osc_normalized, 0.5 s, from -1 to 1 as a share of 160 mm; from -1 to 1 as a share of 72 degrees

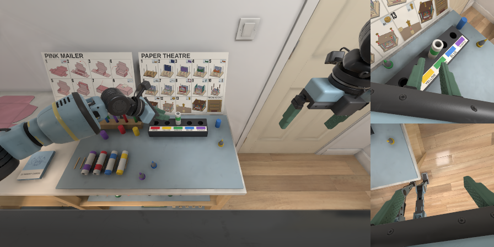R 389 -313 1096, 1 0 -100, 0 -100 0, 110. L 572 88 933, 38 -62 -69, -83 -55 4, 28. Base. Head 0 50. Camera 139 0 1395, 64 0 -77, 0 -100 0

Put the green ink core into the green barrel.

[0.000, 0.000, 0.000, 0.000, 0.000, 0.000, -1.00, 0.020, 0.499, 0.411, 0.141, 0.151, 0.148, 0.50, 0.000, 0.000, 0.000, 0.000, 0.000]
